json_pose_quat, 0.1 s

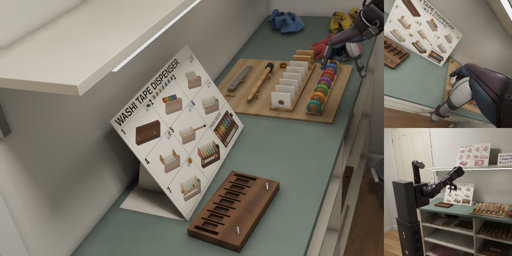R 444 -77 258, 0 0 -100, 100 0 0, 61, tips 13 -11 103, 13 89 104, 5 37 67, -9 33 60, -18 32 55. Base. Camera -8 881 785, 61 -59 -53, -75 -65 -14
{"arm": {"position": [0.444, -0.077, 0.258], "rotation": [0.001, -0.707, -0.707, 0.000], "gripper": 0.061, "thumb": [0.013, -0.011, 0.103], "index": [0.013, 0.089, 0.104], "middle": [0.005, 0.037, 0.067], "ring": [-0.009, 0.033, 0.060], "little": [-0.018, 0.032, 0.055]}, "base": [0.000, 0.000, 0.000]}

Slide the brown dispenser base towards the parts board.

{"arm": {"thumb": [0.013, -0.010, 0.103], "middle": [0.005, 0.036, 0.063], "ring": [-0.009, 0.033, 0.056], "little": [-0.018, 0.032, 0.051]}}
